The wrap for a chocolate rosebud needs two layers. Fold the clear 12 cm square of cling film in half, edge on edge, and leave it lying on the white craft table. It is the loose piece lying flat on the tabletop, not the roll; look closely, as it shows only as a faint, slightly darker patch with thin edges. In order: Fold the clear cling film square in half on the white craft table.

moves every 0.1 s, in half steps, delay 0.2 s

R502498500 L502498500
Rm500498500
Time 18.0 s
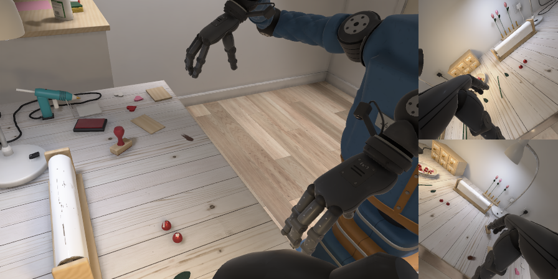C535 R508580448500600500409500458096t517487622i529606624m506607625r482607621e556568523 L551598336500600500591500542096t517513622i529394623m506393625r482393621e613561279

Rm500481499r501490501
Rm500456486r504458495
Ri500499500m500444464r505436468
R504496500m500456457r504446448
Rm500479467r501474452
hold
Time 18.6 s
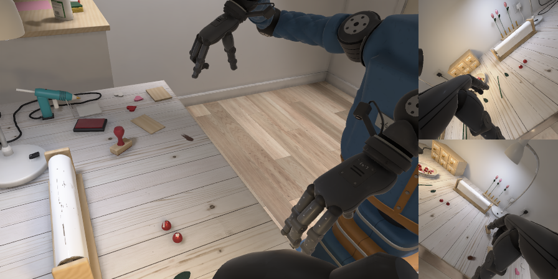C535 R507580447500600500409500458076t517487622i529605624m506555602r487553606e555568522 L551598336500600500591500542096t517513622i529394623m506393625r482393621e613561279

Rm500498493r500500492
Ri500499501m500500495r500500497
R504510486498500500500t500506502i499490502 L507494491
R508530465496498498500t500511502 L512492479
R511550443494498497500t500512502i499493501 L520488466
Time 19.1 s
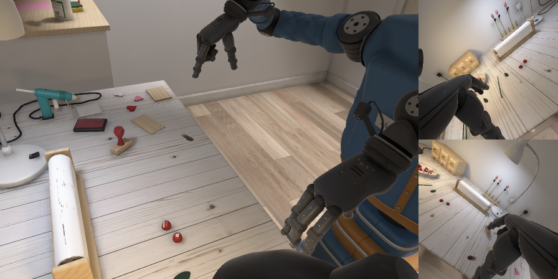C535 R507580447500600500409500458070t517487622i529605624m506543576r487540567e556568523 L551598336500600500591500542096t517513622i529394623m506393625r482393621e613561279

R510562429492498497500t500504500i500497499 L523486458
R513568421491498495500t500503499i500498499 L525484455
R513570419491496495500t500503500i500496500 L525484457
R513568421491496495500t500515501i499486501m500500497r500500498 L525484457
R511568421491498495500t500501500i500500501m500500501r500500501 L525484455
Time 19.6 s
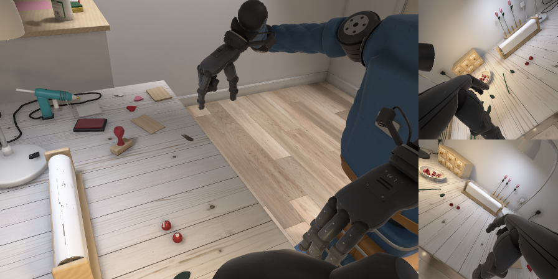C535 R510597430505600493410501456054t517498624i528593625m506544575r487540567e549580514 L556595326500600500591500542096t517513622i529394623m506393625r482393621e623560273

R511570421491498495500t500497500i500503500m500500501r500500501 L525486455
R511570421488498497500t500493499r500500501 L525486455
R513570423488498497500 L525484457e552490486
R513570423491498495500 L525484457
R510562433492498497500 L521486462
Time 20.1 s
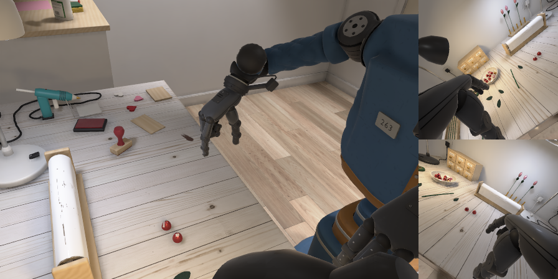C535 R513616407510598484411501454052t517500624i528593625m506544575r487540567e546596500 L563592313500600500591500542096t517513622i529394623m506393625r482393621e637559268

R508546449494498497500 L515490472
R505526470496498500500 L512492483
hold
R502498500498500500500
hold
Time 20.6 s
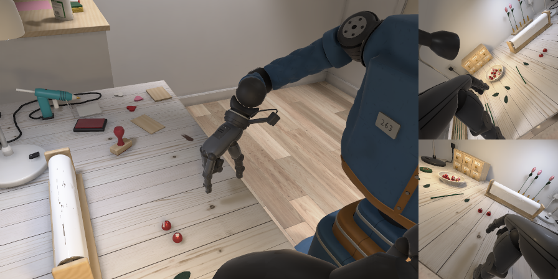C535 R515629393513597480412501452052t517500623i528593625m506544575r487540567e547607488 L567589305500600500591500542096t517513622i529394623m506393625r482393621e648558266

hold
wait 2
R500494504 L502496502
hold
R502496502
hold
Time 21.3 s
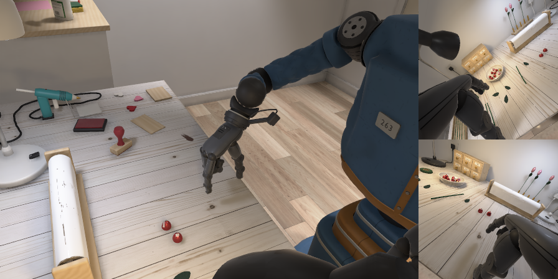C535 R515629393513597479412502452052t517500623i528593625m506544575r487540567e547607489 L567590305500600500591500542096t517513622i529394623m506393625r482393621e648558266

hold
R505524493500502500500
R506548485502502498500
R505544489
R504522496
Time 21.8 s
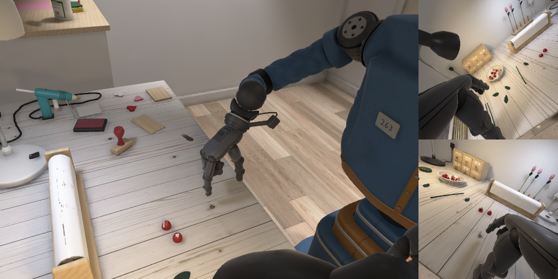C535 R515633392513597479412502453052t517500623i528593625m506544575r487540567e548608488 L567589306500600500591500542096t517513622i529394623m506393625r482393621e648558266

R502510502 L502496502
R502508502
hold
hold
R507492495511502507500
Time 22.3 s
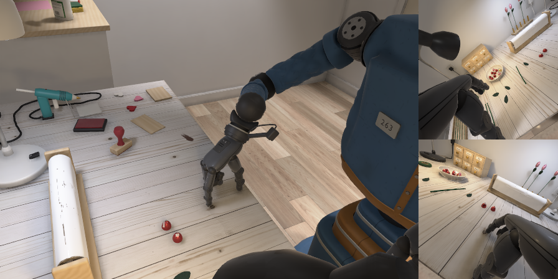C535 R515638391513597479412502453052t517499623i528593625m506544575r487540567e550611487 L567589306500600500591500542096t517513622i529394623m506393625r482393621e648558266

R511478489521502512500
R514464480524502517500
R517462476524502517500
R522466470524502517500
R522472468524502515500
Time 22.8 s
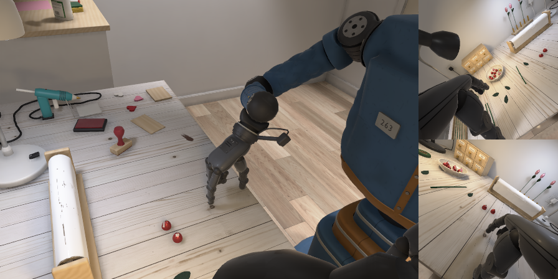C535 R517633389504600494411500454053t517499623i528593625m506544575r487540567e546610480 L567589305500600500591500542096t517513622i529394623m506393625r482393621e648558266

R514482480515502510500
hold
R502498502
hold
hold
